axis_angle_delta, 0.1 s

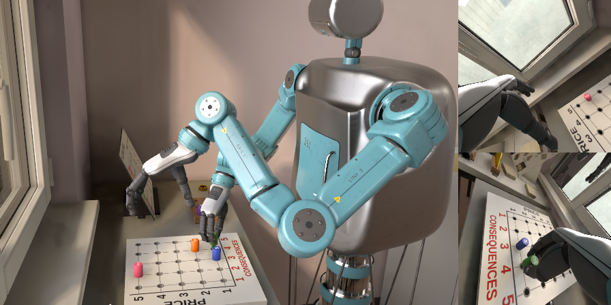R 363 -104 59, 0 0 -100, 75 66 0, 15, tips 15 31 124, 24 61 125, 7 60 125. L 529 99 259, 0 0 -100, -100 0 0, 96, tips 15 12 123, 21 -106 124, 4 -106 125. Base. Camera 646 929 639, -28 -91 -30, -96 28 4

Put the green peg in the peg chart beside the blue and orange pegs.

right position: 0.0 0.0 -0.5; gripper: 0.0; thumb: 0.1 1.0 -0.3; index: -0.1 -0.5 -0.2; middle: 0.0 -0.5 -0.2
left position: 0.0 0.0 0.0
